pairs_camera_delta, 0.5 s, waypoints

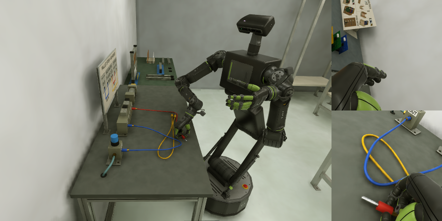R 100 168 1143, 5 95 30, -92 16 -36, 1, tips 18 35 105, 19 58 107, 6 43 70, -10 40 62, -21 39 56. L 257 -81 733, -93 -30 19, 35 -65 67, 96, tips 15 12 123, 21 -106 124, 4 -106 125, -13 -107 122, -28 -104 102. Base. Camera 1540, 4 -87 -49

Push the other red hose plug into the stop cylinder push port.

R: position x=+4 y=-24 z=-3 rotation rx=-1.0 ry=+1.9 rz=-1.4 grip=-1 thumb thumb_x=+1 thumb_y=+8 thumb_z=-3 index index_x=+2 index_y=-10 index_z=-4 middle middle_x=+0 middle_y=+0 middle_z=-6 ring ring_x=+0 ring_y=+1 ring_z=-6 little little_x=+0 little_y=+1 little_z=-3 | L: position x=+0 y=+0 z=+0 | base forward=+0 left=+0 turn_left=+0.0
